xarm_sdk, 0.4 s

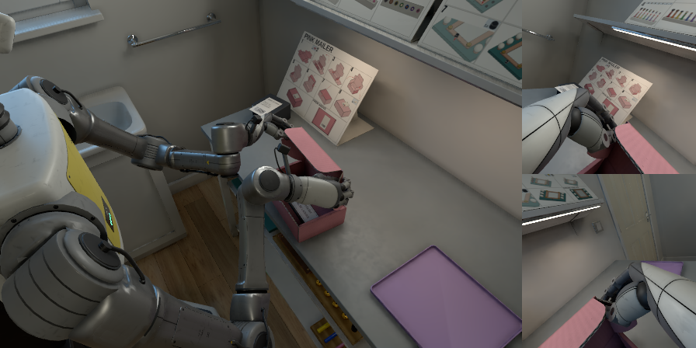R 652 -123 998, 77 34 -54, 42 -91 3, 4, tips 17 41 134, 25 61 135, 6 61 135, -11 61 132. L 664 109 999, 74 -40 -54, -49 -87 -3, 0, tips 17 -43 133, 25 -59 135, 6 -59 135, -11 -58 132. Base. Camera 212 -545 1637, 32 63 -71, 86 -51 -7
right.set_servo_cartesian([652.0, -123.5, 998.3, 177.2, -57.0, 27.0])
right.set_gripper_position(34)
right.move_thumb(16.9, 40.6, 134.4)
right.move_index(25.2, 60.8, 135.4)
right.move_middle(6.4, 61.1, 135.0)
right.move_ring(-11.1, 61.4, 132.0)
left.set_servo_cartesian([663.7, 109.3, 998.8, -177.3, -57.2, -31.8])
left.set_gripper_position(1)
left.move_thumb(17.4, -43.1, 133.3)
left.move_index(24.6, -59.4, 134.8)
left.move_middle(6.2, -59.5, 134.6)
left.move_ring(-11.0, -58.2, 132.1)
base.move(0.0, 0.0, 0.0)

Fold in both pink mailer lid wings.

right.set_servo_cartesian([657.9, -102.1, 997.7, 177.5, -57.7, 25.3])
right.set_gripper_position(30)
right.move_thumb(16.7, 40.6, 134.4)
right.move_index(25.2, 59.8, 135.4)
right.move_middle(6.3, 60.4, 134.8)
right.move_ring(-11.1, 59.2, 131.5)
left.set_servo_cartesian([659.9, 100.0, 997.7, -178.0, -57.6, -24.8])
left.set_gripper_position(33)
left.move_thumb(17.1, -40.6, 133.9)
left.move_index(25.2, -60.2, 135.8)
left.move_middle(6.0, -60.2, 135.3)
left.move_ring(-11.0, -61.7, 131.4)
base.move(0.0, 0.1, 0.0)
